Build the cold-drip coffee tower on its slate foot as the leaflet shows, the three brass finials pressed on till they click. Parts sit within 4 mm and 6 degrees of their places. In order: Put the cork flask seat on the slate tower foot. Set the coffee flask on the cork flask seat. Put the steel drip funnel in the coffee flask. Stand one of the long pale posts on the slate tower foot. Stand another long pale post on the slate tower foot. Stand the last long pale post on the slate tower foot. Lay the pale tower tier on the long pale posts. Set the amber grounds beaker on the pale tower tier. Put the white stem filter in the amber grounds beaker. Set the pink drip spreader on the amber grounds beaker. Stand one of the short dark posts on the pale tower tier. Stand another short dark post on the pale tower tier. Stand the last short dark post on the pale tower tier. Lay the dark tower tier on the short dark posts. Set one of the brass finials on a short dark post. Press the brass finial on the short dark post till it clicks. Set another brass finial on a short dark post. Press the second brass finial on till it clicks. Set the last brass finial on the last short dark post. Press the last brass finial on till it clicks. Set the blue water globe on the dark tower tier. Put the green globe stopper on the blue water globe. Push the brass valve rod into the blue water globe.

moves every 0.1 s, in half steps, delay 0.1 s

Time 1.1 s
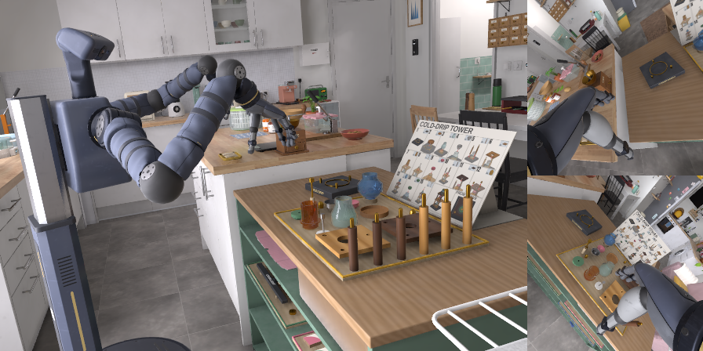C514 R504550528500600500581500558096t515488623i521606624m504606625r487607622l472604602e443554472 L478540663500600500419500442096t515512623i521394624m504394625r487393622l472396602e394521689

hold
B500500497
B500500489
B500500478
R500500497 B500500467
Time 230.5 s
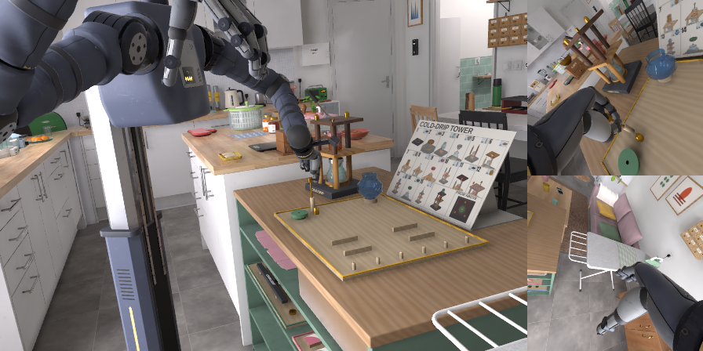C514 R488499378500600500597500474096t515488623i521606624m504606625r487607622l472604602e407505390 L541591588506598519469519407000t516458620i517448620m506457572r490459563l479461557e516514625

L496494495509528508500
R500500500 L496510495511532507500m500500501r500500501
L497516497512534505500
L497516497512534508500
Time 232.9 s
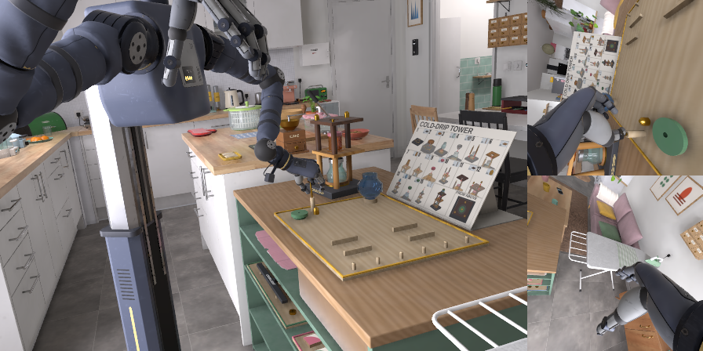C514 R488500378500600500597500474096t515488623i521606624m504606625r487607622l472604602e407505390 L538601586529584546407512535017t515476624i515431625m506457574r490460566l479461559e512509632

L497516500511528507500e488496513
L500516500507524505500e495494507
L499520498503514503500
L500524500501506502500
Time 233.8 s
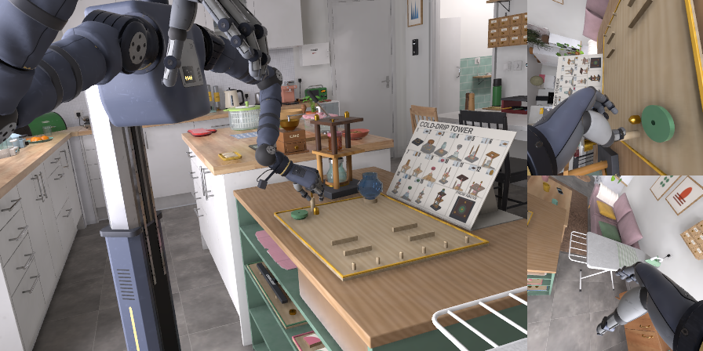C514 R488500378500600500597500474096t515488623i521606624m504606625r487607622l472604602e407505390 L538608586535582545418504557017t515476624i515431625m506457574r490460566l479461559e510509633

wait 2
L501508504
L501520507500500497500
L501534504
L501542502499502498500
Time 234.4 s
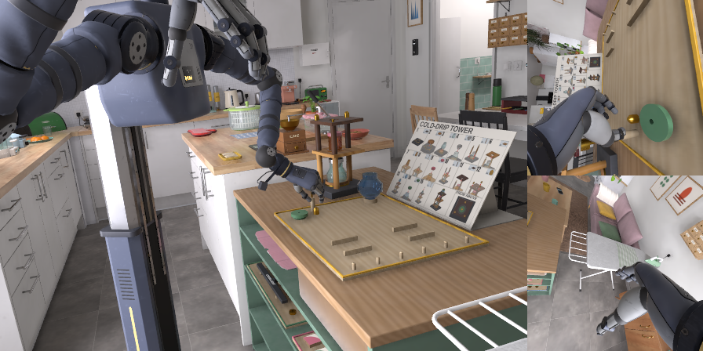C514 R488500378500600500597500474096t515488623i521606624m504606625r487607622l472604602e407505390 L538610587536582545418504557017t515476624i515431625m506457574r490460566l479461559e510510633

L500538500499502498500
L500526500
L500512500
hold
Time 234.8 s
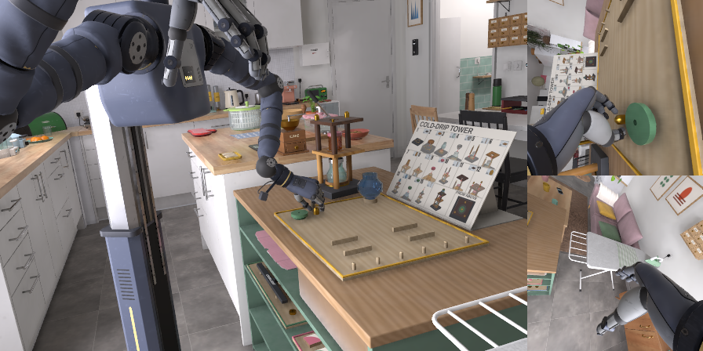C514 R488500378500600500597500474096t515488623i521606624m504606625r487607622l472604602e407505390 L539617587537582544419506558017t515476624i515431625m506457574r490460566l479461559e510516630

hold
hold
L499500498t500496500i500501500
L497500497t501489498i501508498m500500498r500500499l500500499
Lt500496499i500502499m499500500r499500500l500501500
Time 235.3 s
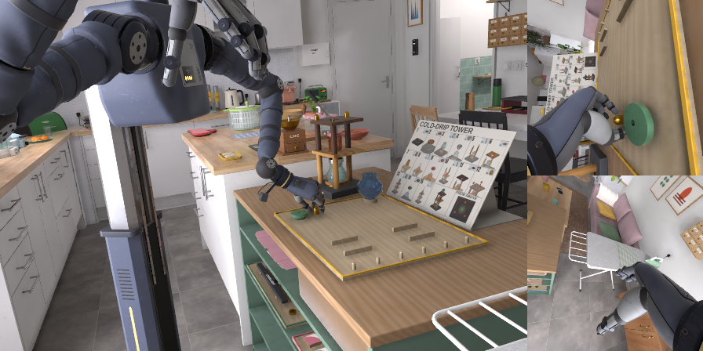C514 R488500378500600500597500474096t515488623i521606624m504606625r487607622l472604602e407505390 L538618587537582544419506558015t515474624i515432625m506457574r490460566l479461559e510516629

Lt501490497i501509498m500500498r500500498l500500499
Lt499501500i499497501m500500501r500500501l500500501
Lt500497500i500502500m500500499r500500499l500500499
Lt501493498i501507498m500500497r500500497l501500497
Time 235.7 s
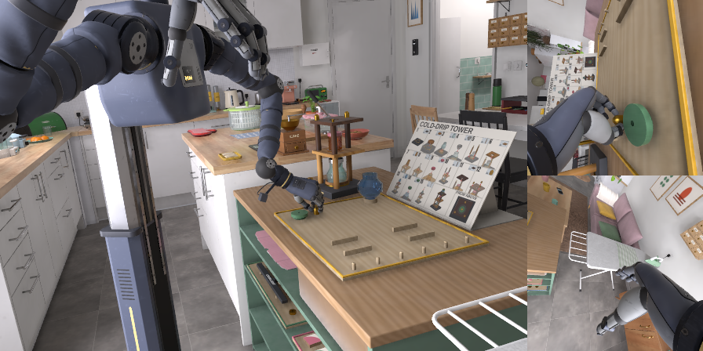C514 R488500378500600500597500474096t515488623i521606624m504606625r487607622l472604602e407505390 L538618587537582544419506558008t515469623i516435624m506457573r490460565l478461559e510516629

Lt501490497i501510497r500500497l501499497
L500498500i501509498m500500497r500500497l501499497
L500490500m500500497r500500497l500500498
L500480500t500492498m500500497l500500498
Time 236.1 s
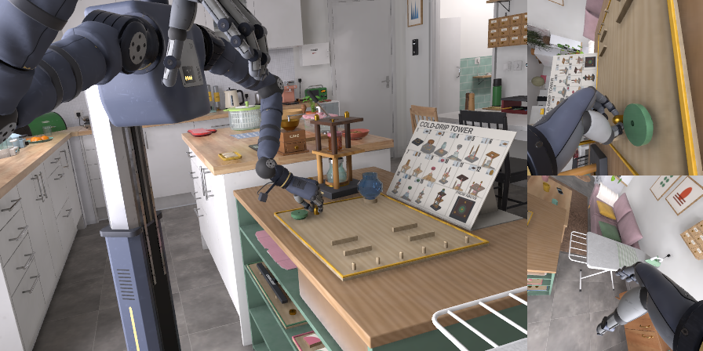C514 R488500378500600500597500474096t515488623i521606624m504606625r487607622l472604602e407505390 L538618587537582544419505558005t516467623i516437624m506457569r490460562l479460556e510516629

L500462500t500491498i501509497m500500497r500500497l500500498e485480523
L500446500m500500497r500499497l500499498
L500428500
L500412500t501490497i501509498m500499497r500499498l500499498
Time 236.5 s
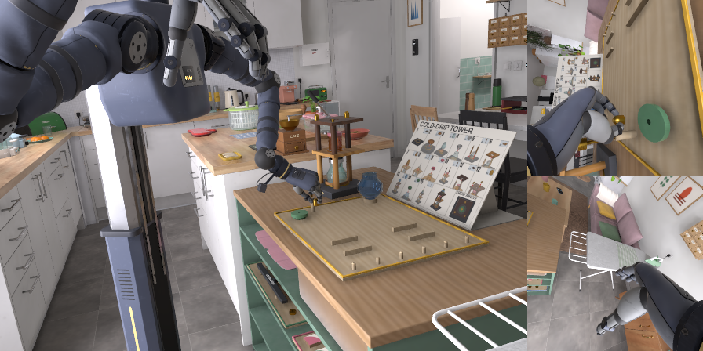C514 R488500378500600500597500474096t515488623i521606624m504606625r487607622l472604602e407505390 L538608586537582544419505558005t515467623i516438624m506456566r490459558l479460553e508512634

L500404500
L500402500
L501404502t501489497i501510497m500499499r499499499l500499499
L501410502
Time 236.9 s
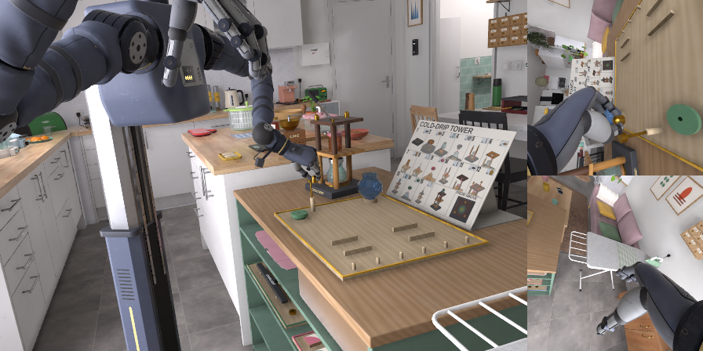C514 R488500378500600500597500474096t515488623i521606624m504606625r487607622l472604602e407505390 L538587586537582544419506558005t515467623i515437625m506455563r490459557l478459551e502500642

L500422500
L500438500
L500456500
L500474500
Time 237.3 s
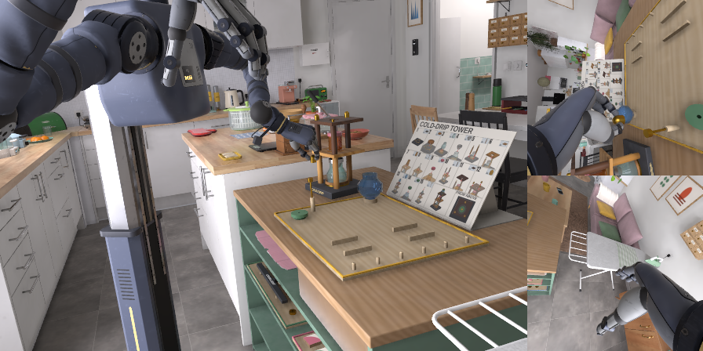C514 R488500378500600500597500474096t515488623i521606624m504606625r487607622l472604602e407505390 L538572587537582544419506558005t515466623i515437625m506455563r490458556l478458551e495491648

L500488500
hold
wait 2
L501500502
L508496506500498500500
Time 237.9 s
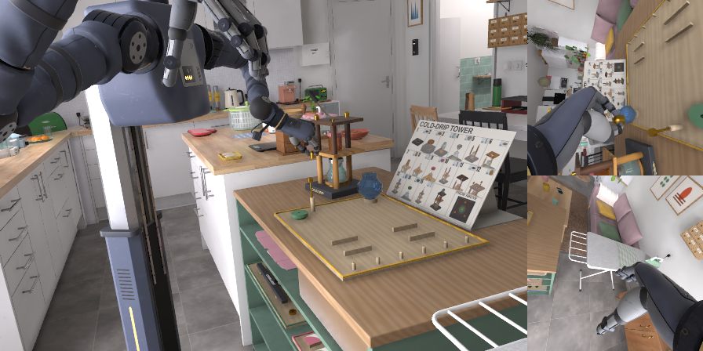C514 R488500378500600500597500474096t515488623i521606624m504606625r487607622l472604602e407505390 L538569586537582544419506558005t515466623i515437625m506455563r490458556l478458551e493489649

L520488517500494500500
L534480528500490500500
L546472542500488500500
L556464554500484500500
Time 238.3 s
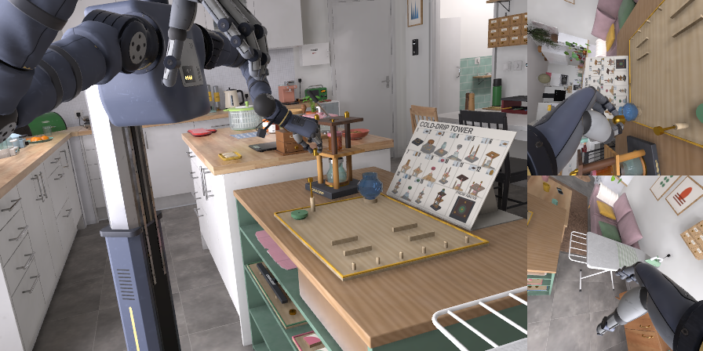C514 R488500378500600500597500474096t515488623i521606624m504606625r487607622l472604602e407505390 L542567590535582546416505554005t515466623i515437625m506455563r490458556l478458551e491487650

L563452565500478500500
L565440574502474499500e463482513
Re500502500 L564430579502472499500e459494511
L558422584500470500500e461500509
